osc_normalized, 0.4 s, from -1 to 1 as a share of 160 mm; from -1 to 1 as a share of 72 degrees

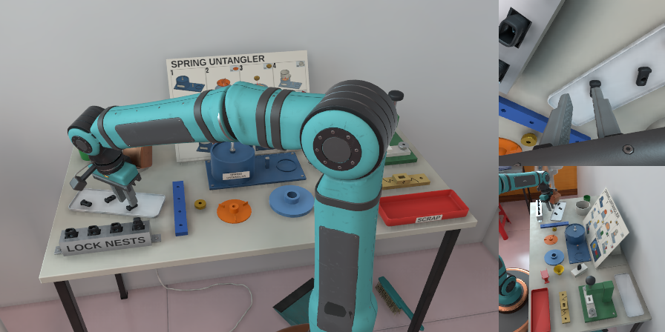R 515 341 60, 10 -16 -98, 78 62 -2, 25. Base. Camera -351 371 771, 74 -30 -60, -38 -93 0

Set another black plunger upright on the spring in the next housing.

[0.071, 0.011, -0.056, -0.156, -0.087, -0.107, 0.55, 0.000, 0.000, 0.000]
